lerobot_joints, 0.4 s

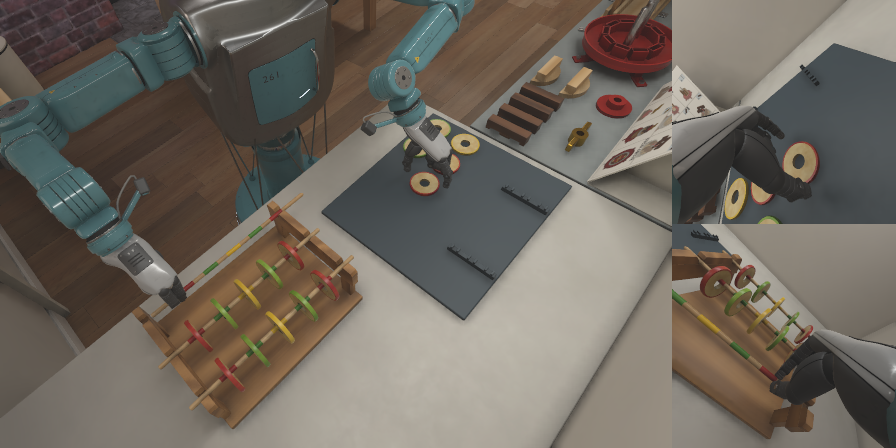R joints 115 84 -90 94 89 -62 4, 551 -488 107, 0 0 -100, 99 12 0, 0, tips 15 36 124, 17 54 125, 6 45 66. L joints 113 17 -101 94 60 -85 98, 610 62 44, 0 0 -100, -95 -31 -1, 52, tips 15 -1 125, 15 -93 125, 7 -43 74. Torso joints 169. Base. Camera 979 -421 742, -47 30 -83, 62 78 -7
{"right_j1.pos": 114.7, "right_j2.pos": 83.8, "right_j3.pos": -89.9, "right_j4.pos": 94.2, "right_j5.pos": 89.4, "right_j6.pos": -62.4, "right_j7.pos": 3.8, "right_grip.pos": 0, "right_thumb_x.pos": 15.2, "right_thumb_y.pos": 35.6, "right_thumb_z.pos": 123.9, "right_index_x.pos": 16.6, "right_index_y.pos": 54.4, "right_index_z.pos": 125.3, "right_middle_x.pos": 6.2, "right_middle_y.pos": 44.5, "right_middle_z.pos": 66.4, "left_j1.pos": 113.2, "left_j2.pos": 17.0, "left_j3.pos": -101.3, "left_j4.pos": 93.6, "left_j5.pos": 59.7, "left_j6.pos": -84.8, "left_j7.pos": 98.3, "left_grip.pos": 54, "left_thumb_x.pos": 14.9, "left_thumb_y.pos": -0.7, "left_thumb_z.pos": 124.7, "left_index_x.pos": 15.2, "left_index_y.pos": -92.7, "left_index_z.pos": 125.3, "left_middle_x.pos": 6.5, "left_middle_y.pos": -43.1, "left_middle_z.pos": 74.2, "t1.pos": 168.7, "forward.pos": 0.0, "left.pos": 0.0, "turn_left.pos": 0.0}

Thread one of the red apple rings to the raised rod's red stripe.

{"right_j1.pos": 114.7, "right_j2.pos": 83.9, "right_j3.pos": -89.9, "right_j4.pos": 94.2, "right_j5.pos": 89.4, "right_j6.pos": -62.4, "right_j7.pos": 3.8, "right_grip.pos": 0, "right_thumb_x.pos": 15.9, "right_thumb_y.pos": 40.2, "right_thumb_z.pos": 123.2, "right_index_x.pos": 17.1, "right_index_y.pos": 50.3, "right_index_z.pos": 124.1, "right_middle_x.pos": 6.2, "right_middle_y.pos": 44.5, "right_middle_z.pos": 66.3, "left_j1.pos": 111.0, "left_j2.pos": 16.8, "left_j3.pos": -102.3, "left_j4.pos": 93.5, "left_j5.pos": 57.5, "left_j6.pos": -83.8, "left_j7.pos": 99.6, "left_grip.pos": 54, "left_thumb_x.pos": 15.0, "left_thumb_y.pos": -0.8, "left_thumb_z.pos": 124.7, "left_index_x.pos": 15.3, "left_index_y.pos": -92.9, "left_index_z.pos": 125.3, "left_middle_x.pos": 6.5, "left_middle_y.pos": -43.1, "left_middle_z.pos": 74.3, "t1.pos": 168.6, "forward.pos": 0.1, "left.pos": -0.1, "turn_left.pos": 0.0}
